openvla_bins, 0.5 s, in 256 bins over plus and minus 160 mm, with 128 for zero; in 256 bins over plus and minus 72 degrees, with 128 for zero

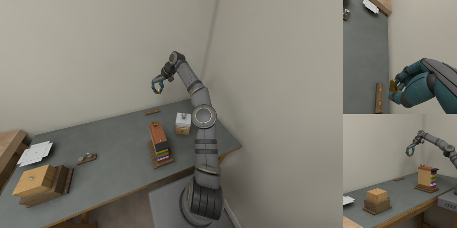R -79 -135 689, 0 72 69, -97 -18 18, 10, tips 12 28 104, 20 51 105, 5 50 105. Base. Camera 631, 0 -72 -70

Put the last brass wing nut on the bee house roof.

128 129 126 128 128 128 0 128 128 128 128 128 128 128 128 128 45 165 128
